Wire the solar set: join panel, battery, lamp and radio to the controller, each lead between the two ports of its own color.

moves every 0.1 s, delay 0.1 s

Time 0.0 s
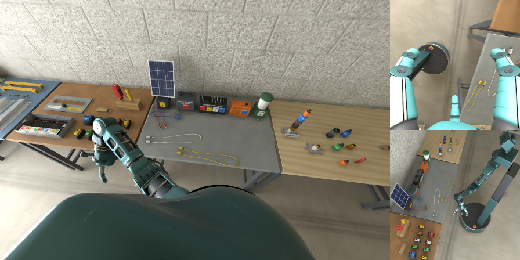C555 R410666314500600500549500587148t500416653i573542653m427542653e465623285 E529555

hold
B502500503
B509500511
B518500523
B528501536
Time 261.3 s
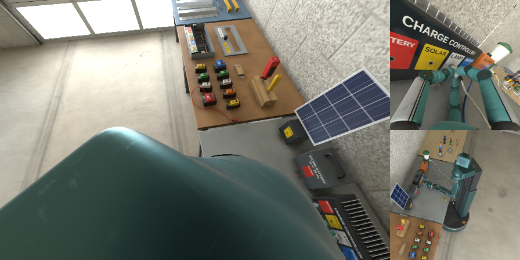C564 R631667219589505454454492411004t500491650i510506650m490506650e509645244 E541564

R502499497i469493479m531493478
Ri469493478m531493478
R503499497i469493478m531493478
R503500497i469493478m531493478
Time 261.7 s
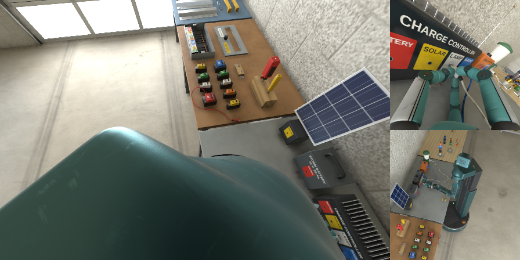C564 R631666219589505454454492411004t500491650i510506650m490506650e510645244 E541564

Ri469493478m531493478
Ri469493478m531493478
Ri469493478m531493478
Rt500508496i465490473m536489472
R503500498500498500500t500513493i461486466m539486465
R503501498500496500500i461486465m540486464
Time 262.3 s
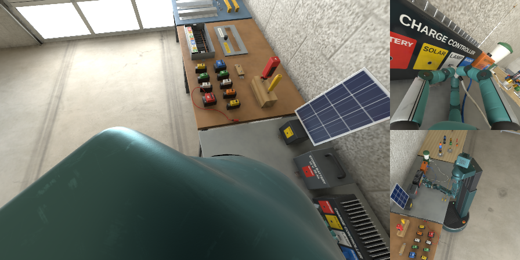C564 R631667219589505455456492411004t500492650i510506650m490506650e510645244 E541564

R503501499499495500500i461486465m539486464
R504502500497495500500t500513493i462488468m538487467
R505501500501496501500i463488469m538488468
R505500500506498502500i462487467m538487466
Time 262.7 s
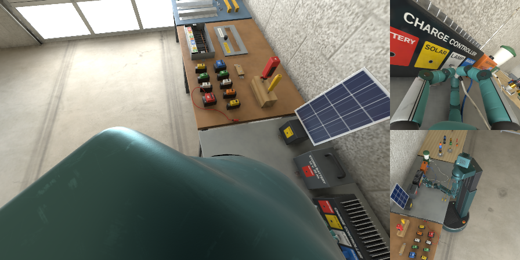C564 R631667219592505461461491408004t500492650i510506650m490506650e511645244 E541564

R505501500503500501500t500512493i461487466m539487465
R506502500495500499500i462487467m539487466
Ri463488468m538488467
R506501500500500501500i462488468m538488467
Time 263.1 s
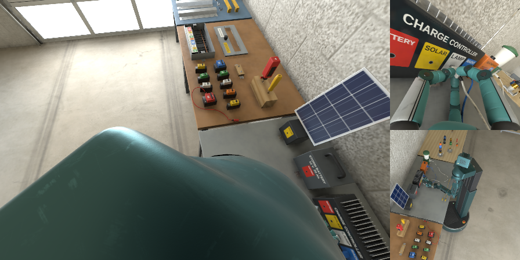C564 R632667219592504461461490408003t500492649i510506650m490506650e512645244 E541564

Ri462488467m538488467
Rt500511494i462488468m538488467
Ri462488468m538488467
Ri462488468m538488467
Ri462488468m538488467
R506502500497499499500i462488468m538488467
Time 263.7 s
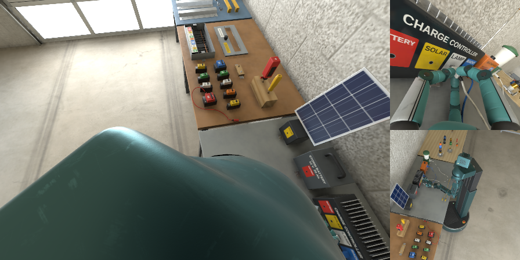C564 R632667219592506461461492408003t500492649i510506650m490506650e511645244 E541564

R507503500493499499500i462488468m538488467
R507502500500500500500i462488468m538489468
R508500500511500503500i462488468m538489468
R508500500508500502500i462489468m538489468
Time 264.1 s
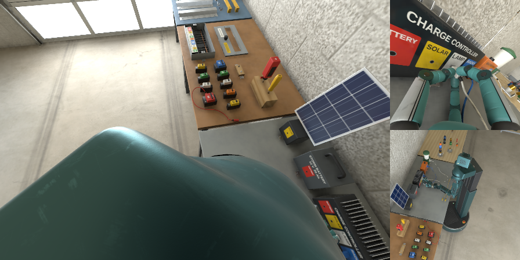C564 R633667220592506461461494408003t500492649i510506650m490506650e512645244 E541564

R508502500496499500500t500510495i462489469m538489468
Ri462489469m538489468
R508502500498500500500i462489469m538489468
R508501500502500501500i462489469m538489468
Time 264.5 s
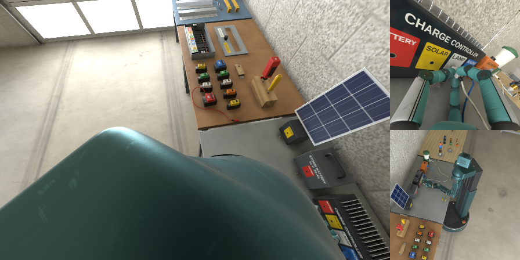C564 R633667220592505461461491408004t500492649i510506650m490506650e512645244 E541564

Ri462489469m538489468
Ri462489469m538489468
Ri462489469m538489468
Rt500512493i458485459m543485458
R509502500t500518489i455482450m545482449
R510502500t500519488i455481448m546482448
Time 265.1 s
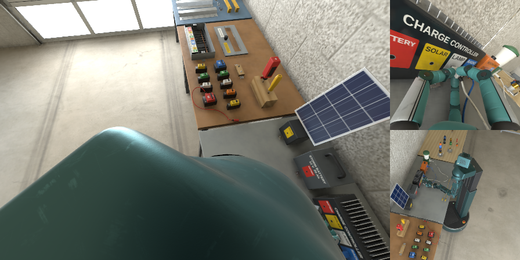C564 R633667220592506461461492408003t500493649i510506650m490506650e513645244 E541564

R511502501t500530476i461477459m539478459
R511502500
R510502499
R509502498t500525479i460477458m539477458
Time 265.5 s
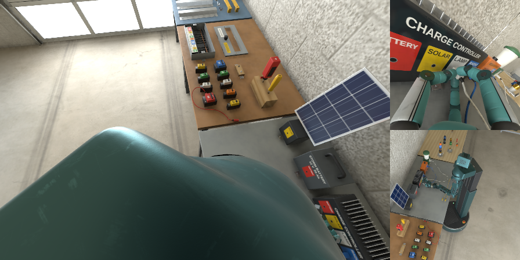C564 R635667220592506461462492408001t500496647i510506650m490506650e514645243 E541564

R509502498
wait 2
R506501498
R503501498
R501500498
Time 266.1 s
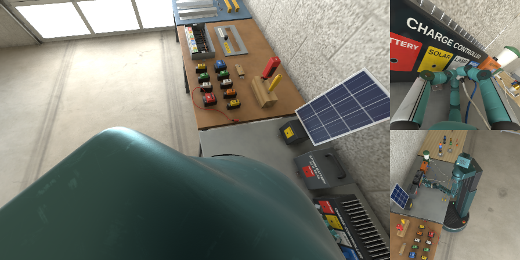C564 R634667220592506461462492408000t500497646i510506650m490506650e513645243 E541564

R499500499
R499500498
R498500498
hold
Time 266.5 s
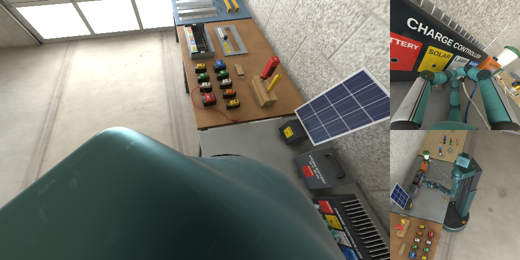C564 R633667220592506462462492408000t500498646i510506650m490506650e512645243 E541564

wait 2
Rt500512492i476486483m523487483
R499501498t500499500i499500500m501500500
Ri501500500m499500500
R500500499t500499500i501500500m499500500
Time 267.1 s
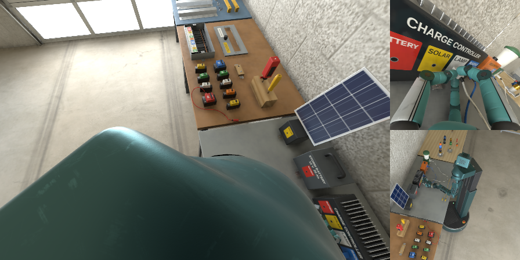C564 R633667220592506462462492408004t500496646i512507651m489507651e512645243 E541564

Rt500499499i501500499m499500499
Rt500498500i501501499m499501499
R500500499t500496500i503502499m498501499
Rm498501500
Ri501501500
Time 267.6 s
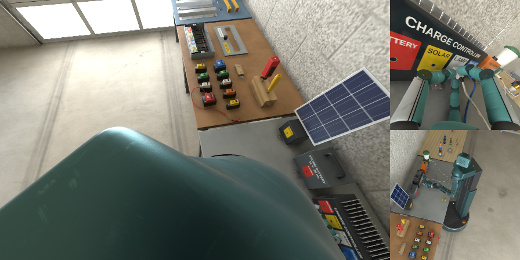C564 R633667220592506461462492408010t500492646i514508650m486508650e512645244 E541564

Rt500496502i501501501m498501501
Rt500492504i502501502m497502501
Rt500491505i502501502m497502502
R499499500t500493503i502501501
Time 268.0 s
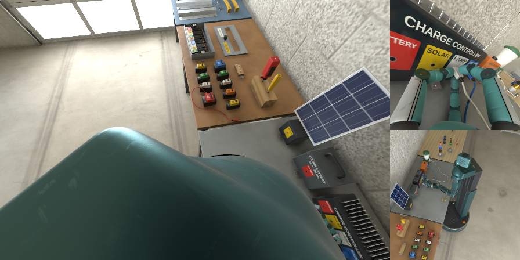C564 R633667220592506461462492408017t500486649i516509651m484509651e512645244 E541564

Rt500495502
R499498500t500495502
R498498500
R494496500t500489502i505503500m495503500
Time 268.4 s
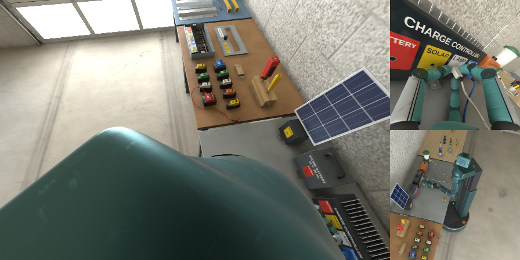C564 R632666220592506461462492408023t500481651i518510652m482510653e511645244 E541564

R489495501499500502500t500484502i508505501m492505500
R484492505499500505500t500486501
R483489510499500507500t500497500
R484488513499500507500t500503499i502501500
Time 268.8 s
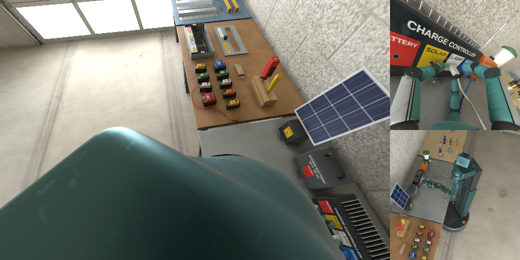C564 R627664221592510461462490408044t500466653i525514653m475514653e504645246 E541564

R488489513499500505500
R493492510499500503500
R497496505
hold
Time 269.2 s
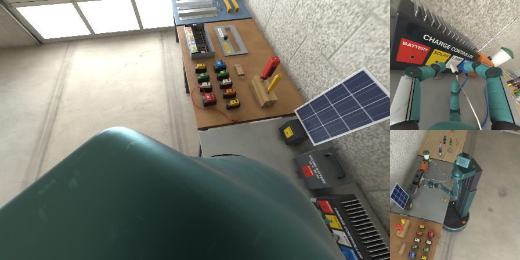C564 R623660226591515461463486408043t500469652i526515653m474515653e500645246 E541564

hold
R497498510499499501500t500502500i497498500m503498500
R494495521497497503500t500505500i496498500m504497500
R492497535494493505500
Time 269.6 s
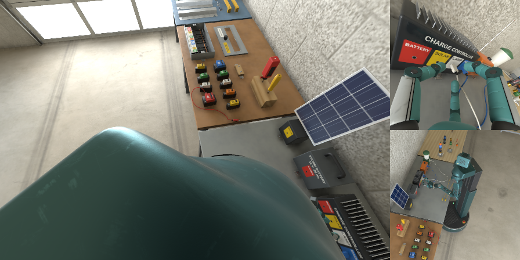C564 R622660229591516462464484408040t500471652i524514653m475514653e498644246 E541564

R492501543492491506500t500504499i494497498m505497498
R491504552490489506500t500514495i481489491m518489491
R490504556489487506500t500501500i501500500m500500501
R488503558489487505500m495503503
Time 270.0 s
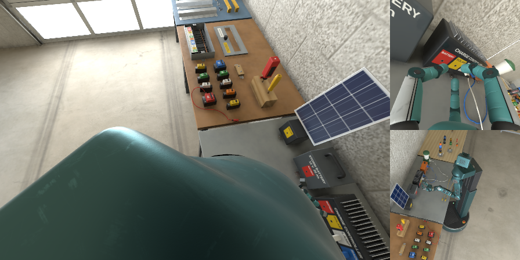C564 R619660247594519471478471407015t500482650i512507648m487507648e495644243 E541564

R487501558491487505500i509505504m491505504
R485500558493488505500
R483499557495489505500
R481500557497491505500
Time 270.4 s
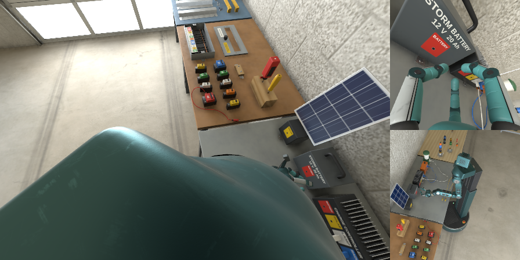C564 R612661274596524487498458409032t500476652i521512652m479512653e497644238 E541564

R479502557498492505500
R477504556499493504500
R476506555499493502500
R473506554500494501500
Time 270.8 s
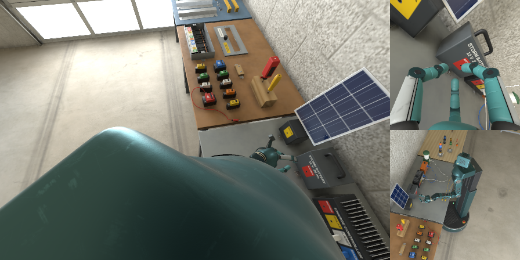C564 R604662295596529495508456411032t500476652i521512652m479512653e503645238 E541564

R470506552501494500500
R465503549501493500500
R461501546501492500500
R456499540501492502500
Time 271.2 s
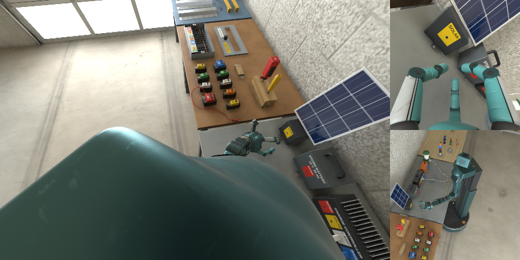C564 R589664318596528505517456412032t500476652i521512652m479512653e508645241 E541564

R452498535501493505500
R449497531500495507500
R448498529499497509500
R449499528498500511500
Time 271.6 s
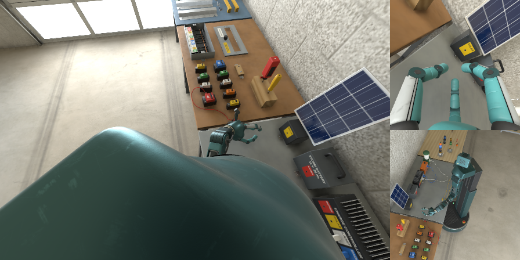C564 R571663330593535511526458413032t500476652i521512652m479512653e510645245 E541564

R452499528497503512500
R458499526496505511500
R465498523496506508500
R473496518497506506500
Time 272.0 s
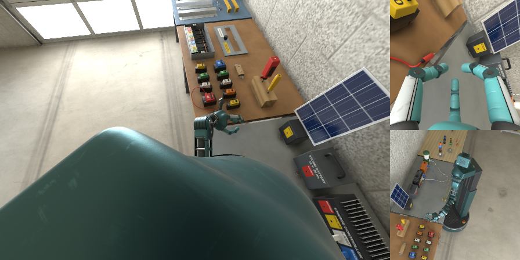C564 R552663341587548505528458414032t500476652i521512652m479512653e509644260 E541564

R481496513498505505500
R490497507499503503500
hold
hold
